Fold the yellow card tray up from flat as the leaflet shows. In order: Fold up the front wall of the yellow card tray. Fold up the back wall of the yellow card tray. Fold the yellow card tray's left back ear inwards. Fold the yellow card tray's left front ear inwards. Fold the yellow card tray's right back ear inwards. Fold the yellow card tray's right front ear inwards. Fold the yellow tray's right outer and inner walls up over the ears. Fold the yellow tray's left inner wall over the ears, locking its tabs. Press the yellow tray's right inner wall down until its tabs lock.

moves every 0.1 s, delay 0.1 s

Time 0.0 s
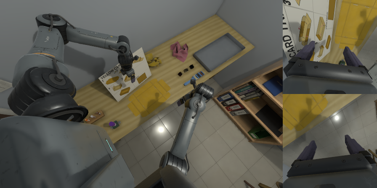C571 R574679295499600500598500521094e532632215 L478688347500600500559500420094e411587349 E557572

hold
B501499502
B502497506
B504493513
B506490520
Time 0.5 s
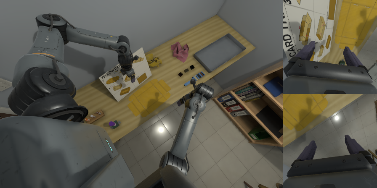C571 R574679295499600501598500522094e532632215 L478688347500600500559500419094e412587349 E557572

B508487526
B510483531
B511480537
B513478543
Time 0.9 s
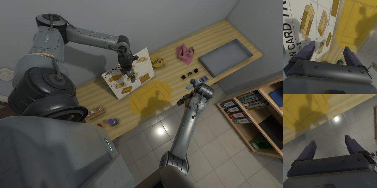C571 R574679295500600500598500522094e532632215 L478688347501600500559499419094e411587349 E557572

B516475549
B518472554
B519470558
B520468562
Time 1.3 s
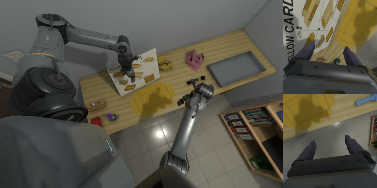C572 R574679295500600500598500522094e532632215 L478688347501600500559499419094e411587349 E557572

B521466567
B523465570
B525463574
B526462577
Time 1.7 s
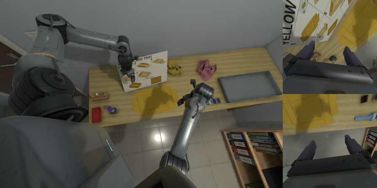C571 R574679295499600500598500522094e532632215 L478688347500600500559500419094e411587349 E557572

B526460579
B526460580
B527459581
B528459582
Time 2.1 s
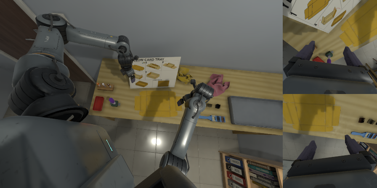C571 R574679295499600500598501522094e532632215 L478688347500600500559499419094e411587349 E557572

B528458582
B527458582
B527459582
B527460581
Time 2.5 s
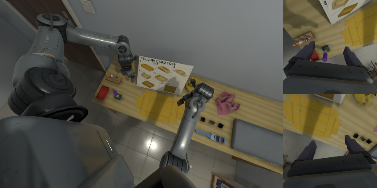C572 R574679295499600500598501522094e532632215 L478688347501600500559499419094e411587349 E557572

B526460579
B525461577
B525463574
B524464571
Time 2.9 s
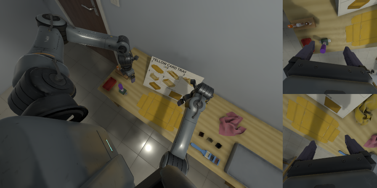C572 R574679295499600500598501522094e532632215 L478688347501600500559499419094e411587349 E557572

B522466567
B521468564
B519470560
B517472555
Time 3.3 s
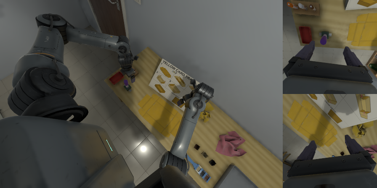C571 R574679295500600500598500522094e532632215 L478688347501600500559499419094e411587349 E557572

B516475549
B514477544
B512480539
B510483533
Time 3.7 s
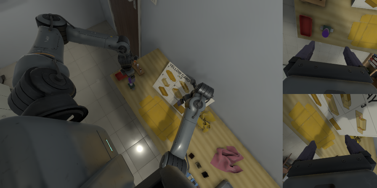C571 R574679295500600500598500522094e531632215 L478688347501600500559499419094e412587350 E557572

B508486527
B507489521
B505492515
B502496508
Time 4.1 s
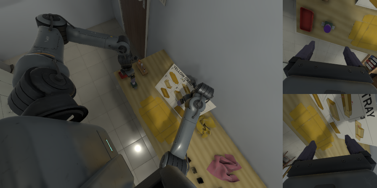C571 R574679295500600500598500522094e532632215 L478688347501600500559499419094e411587349 E557572

hold
hold
hold
hold
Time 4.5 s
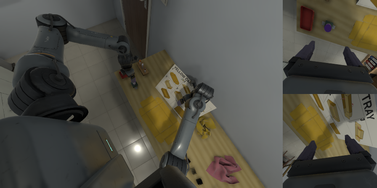C571 R574679295499600500598500522094e532632215 L478688347500600500559500419094e411587349 E557572

hold
E495507
E476505
E446503
E413500
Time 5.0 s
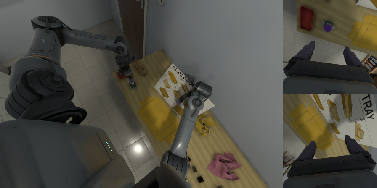C571 R568679301499600500595500530094e534632218 L468688344500600500566500425094e402587340 E551572

E385496
E368493
E366491
E377491
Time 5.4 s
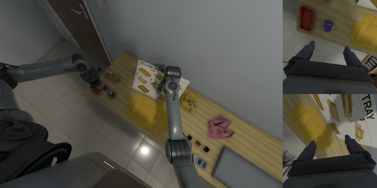C570 R526680327499600500566500575094e539632237 L418688312501600500595500470094e363587275 E521570

E402492
E436495
hold
hold
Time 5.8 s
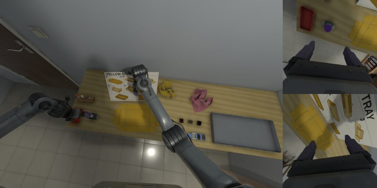C569 R494680330499600500537500593094e537632250 L397688279500600500600500504094e358587226 E501569

hold
hold
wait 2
R502500500505488499460 L506500501501503499460
R504501499511475497460 L512500502501506498460
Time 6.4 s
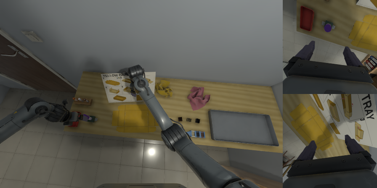C569 R493680329499600500536500593094e536632251 L396688278500600500600500505094e358587223 E500569

R507502498516465493460 L518500501501508496460
R508502499518457490500 L521500503502510495460
R507501498518453488500 L522500504503511495460
R507500498517453486460 L523500503503510495460
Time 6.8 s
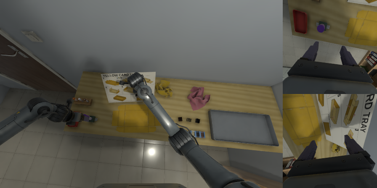C569 R495680329504596527474475593077e553640244 L405688279507600503599493491057e359589224 E500569

R506500498517454483460 L523500503503510495460
R506500498517455481460 L523500504503511496465
R506499498516455478460e552480524 L522499504504511496500
R505499497515455476460e549469533 L523499503504510495500
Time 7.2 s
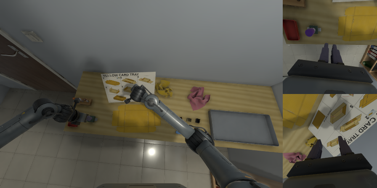C569 R498680328501586550420471552047e570639247 L413688280513599505596488476006e360591225 E500569

R504499497515456475467 L522500503503510495500
R505500496515457474500 L522500504504510496500
R505500497515459474500 L522499504504510496500
R504500496515460473500 L521499503504510496500
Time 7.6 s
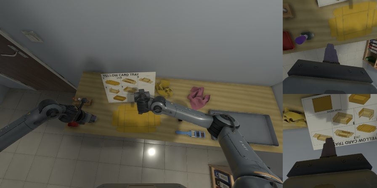C569 R500680326490572569403510476000e591615268 L425688282522597508590483459000e361595227 E500569

R504500495516461472500e498439539 L521499503504510496500
R504501494516460471500e486438537 L522500502504511496500
R506502494517460469500e484451526 L523499503505511496500
R507503493518461469500e492473512 L522499503505510496500
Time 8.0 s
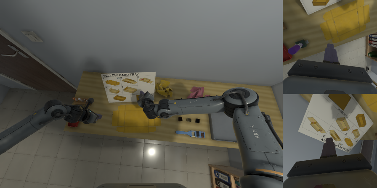C569 R502680324474561575448556436000e587589283 L435688283530595510580481443000e363598228 E500569

R506503491518462470500e504488502 L522500502505510496500
R505502492518462471500e511497497 L522500503505510496500
R504501492520462472500e516501494 L522499503505510496500
R504501492521462473500e522505490 L522499503505510496500
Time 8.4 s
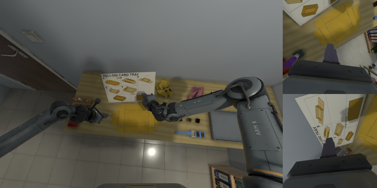C569 R504681320457556571518582445000e591587283 L445688284537592512569481430000e365602230 E500569

R504503491520462473500e527505487 L522499503505510496500
R504502491521462474500e528505485 L522499504506509496500
R504502490521463477500e528506483 L522499504506509497500
R505503490521463479500e527506482 L522500502506510497500
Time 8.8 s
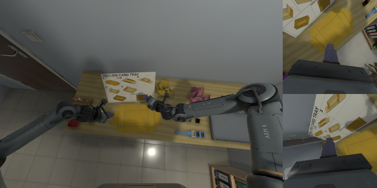C569 R506682316442556559568573498000e603589276 L454687286544589514557484419000e368605232 E500569

R506503490522462480500e525505482 L522499503506510496500
R505502490522463482500e522504483 L522499502506510496500
R505503490521463484500e517505485 L522499503507509497500
R506503490521463487500e510498493 L522499503507509497500
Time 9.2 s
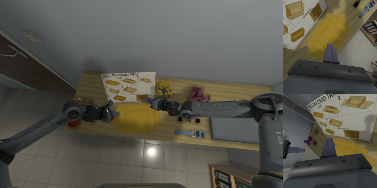C569 R508683311430559540569542558000e612591269 L464687287551585515543490410000e371609234 E500569

R506502490521464489500e504494499 L522499503507509497500
R505502490520465491500e501493502 L521499503506509497500
R505502491517470494500e500496502 L518500502505508497500
R504501493513477497500e498496503 L515499502505506497500
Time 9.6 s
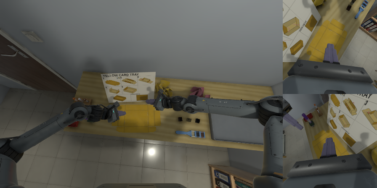C569 R511684307423561519531510595000e614589269 L474686288557581515530497405000e375613236 E500569

R502501496507487499500e498496503 L508499500
R501501499502495499500e498498502 L502500500501501500500
hold
R499499500
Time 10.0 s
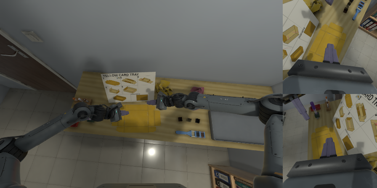C569 R512685305422562511514500599000e613588270 L477686288559579516525500403000e376614236 E500569

hold
hold
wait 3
R499501500 L500501500
R499505500e500506500 L500505500e500505501
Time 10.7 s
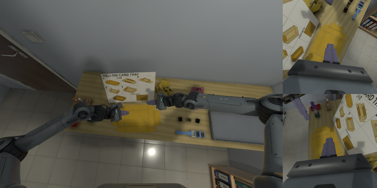C569 R511685305422562511514500599000e613588270 L477687289559579516525500403000e376614236 E500569

R500512500e501512500 L500512500e500512501
R501518499e501518500 L500518500e500518500
R500522500e500521500 L500522499e501521500
R500526500e498524500 L500526500e501523499
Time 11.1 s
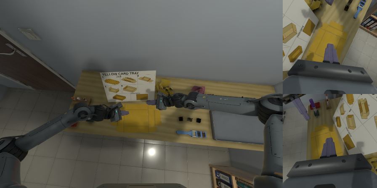C569 R511685305422562511514500599000e612589270 L477687288559579516525500403000e376614236 E500569

R500524500e499523500 L500524500e501522500
R500520500e500520500 L500520500e500520500
R500519501e500519500 L500519500e500519500
R500518500e501519500 L500518500e500519500
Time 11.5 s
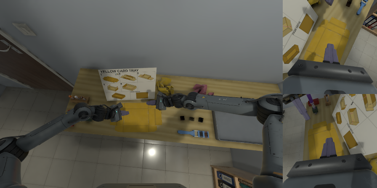C569 R511686305422562511514500599000e612589270 L477688288559579516525500403000e376614236 E500569

R500519500e501519500 L500519500e500520500
R501521500e500521500 L500521500e500520500
R500521500e500521500 L500521500e500520500
R500519500e501519500 L500518500e500520500
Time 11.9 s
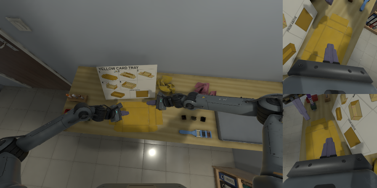C569 R511686305422562511514500599000e612589270 L477688288559579516525500403000e376614236 E500569

R500520500e500520500 L500519500e500520500
R500520500e500520500 L500520500e500520500
R500520500e500520500 L500520500e500520500
R500517500e501518500 L500518500e499519501
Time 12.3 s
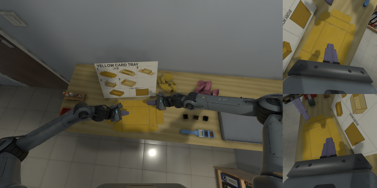C569 R511686305422562511514500599000e612589270 L477688288559579516525500403000e376614236 E500569

R500512500e503514500 L500512500e498516501
L500505500
hold
hold
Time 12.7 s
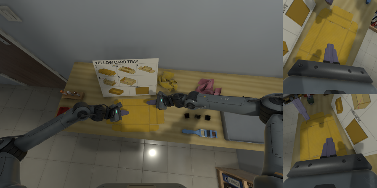C569 R511684305422562511514500599000e613588270 L477686289559579516525501403000e376614236 E500569

hold
hold
R498503501500498500500 L509521503499505504500
R496506503500496500500 L518542505498510509500
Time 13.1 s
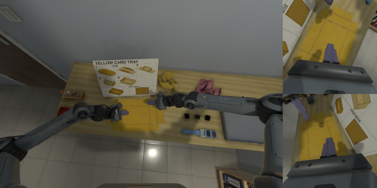C569 R511685305422562510513500599000e612588270 L478690289558581513522500403000e379616238 E500569

R496508505500495500500 L521548506498512511500
R495509504500495500500 L515545504498512511500
R492509503500495500500 L506531502499507507500
R492509504500495500500 L502514500
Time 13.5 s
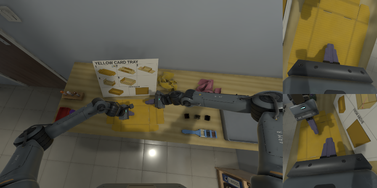C569 R509688307421562505506500600000e608590272 L485707291548588503507500400000e392623248 E500569

R493510504500495500500 L503505497
R494510503500495500500 L508504493
R495509503500495500500 L515504488499500500500
R495509503500495500500 L520504484
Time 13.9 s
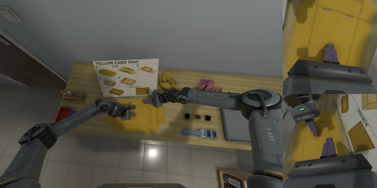C569 R505693309421561497497500600000e601593276 L488709289547588503507500400000e395625249 E500569

R495510504501495500500 L522504483
R495509503501495500500 L521504484
R496507502500495499500 L518504486
R497505501500496499500 L514504488
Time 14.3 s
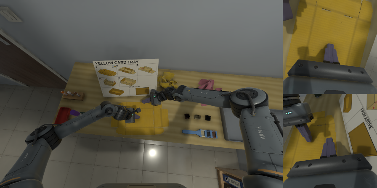C569 R502696311422562492489500599000e594595278 L495709284546589503507500400000e399627249 E500569

R498502501500497500500
hold
hold
L503503496
hold
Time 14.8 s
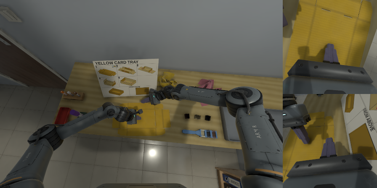C569 R502697311422562489486500599000e592596279 L497709283546589503507500400000e400628248 E500569

hold
R502501499
R502502498
R502501498
hold
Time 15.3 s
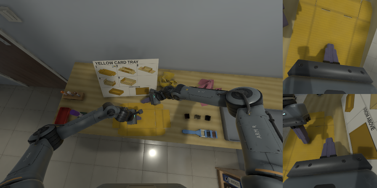C569 R502697311422562490486500599000e593596279 L497709283546588503507500400000e400628248 E500569

hold
hold
R500509509500501500500
R499518517500502500500
R497523515500503500500
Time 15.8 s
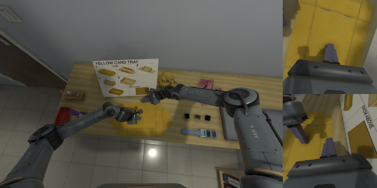C569 R502701315422561491488500599000e589599279 L497709283547588503507500400000e400628248 E500569

R499524510500503500500
R501519505 L501504497
R501511501
L501505497
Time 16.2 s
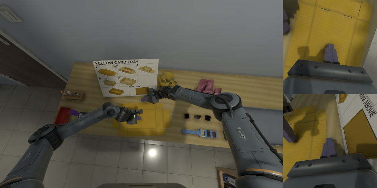C569 R501708318421561492490500600000e583606277 L497709283547588503507500400000e400628248 E500569

hold
hold
R501504494
R501504489
R501504487
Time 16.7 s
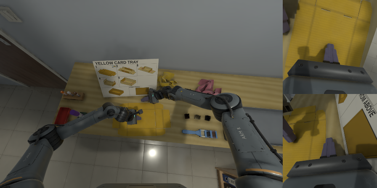C568 R501708317421561494491499600000e584606277 L497709283547588503506500400000e400628248 E500569

R501504488
R501503490
R501501492
R501496492
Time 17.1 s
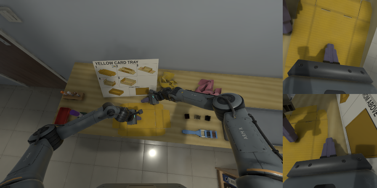C568 R502708316421561494491498600000e586605277 L497709283547588503506500400000e400628248 E500569

R500490492
R500488491
R499488490
R500488489
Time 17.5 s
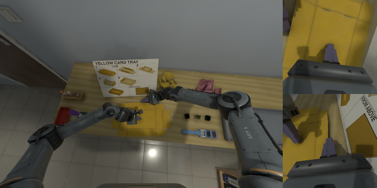C569 R502704315422562494491499600000e588602277 L497709282547588503506500400000e400628248 E500569

R499490489
R499499500
R499509511
R500516512
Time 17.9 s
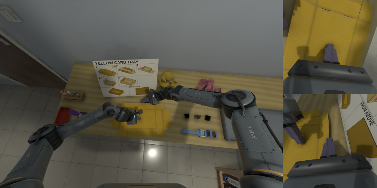C569 R501703316421562493491499600000e588601278 L497709283547588503506500400000e400628248 E500569

R501519506
R501515496
R501508489
R501502490
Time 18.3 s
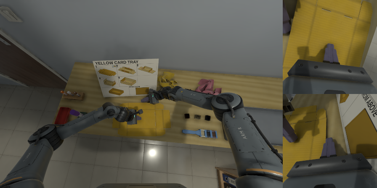C569 R501708316421561493491499600000e585605277 L497709282547588503506500400000e400628248 E500569

R501500491
R501494492
R501487491
R501482487
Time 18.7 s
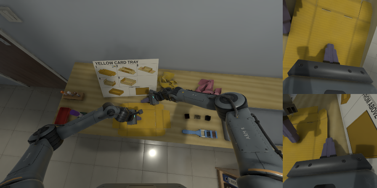C569 R501705314421561494491499600000e588603277 L497709282547588503506500400000e400628248 E500569

R501481482
R501484473
R501488466
R501496466
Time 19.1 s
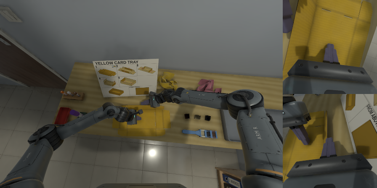C569 R501698305421562494491499600000e597597276 L497709282547588503506500400000e400628248 E500569

R501504470
R501510474e508511491
R501513478
R501509486
